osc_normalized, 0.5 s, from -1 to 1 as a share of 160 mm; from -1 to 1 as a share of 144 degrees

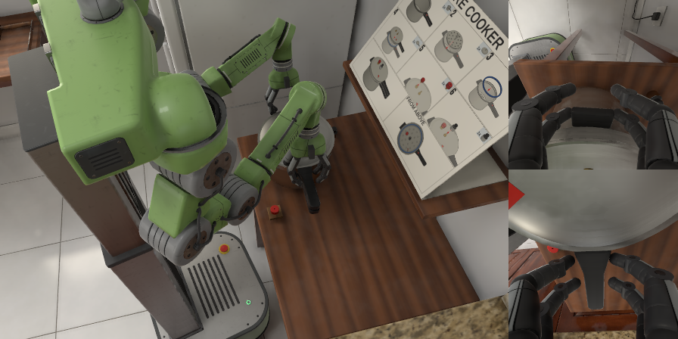R 388 -87 937, -8 -24 -97, 96 -29 -1, 43, tips 17 -31 147, 18 28 146, -18 28 147, -18 -26 147. L 466 194 902, -6 -25 -97, 98 -21 0, 43, tips 18 30 147, 18 -30 147, -18 -35 147, -18 35 147. Base. Camera 25 -636 1911, 20 54 -82, 91 -42 -5

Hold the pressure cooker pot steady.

[-0.047, -0.029, 0.165, 0.033, -0.011, 0.145, 0.19, 0.006, 0.003, 0.000, 0.000, 0.025, 0.008, 0.000, 0.013, -0.001, 0.000, -0.032, 0.000, 0.000, 0.000, 0.000, 0.000, 0.000, 0.000, 0.31, 0.000, 0.000, 0.000, 0.000, 0.000, 0.000, 0.000, 0.031, -0.009, 0.000, -0.019, -0.008, 0.000, 0.000, 0.000]
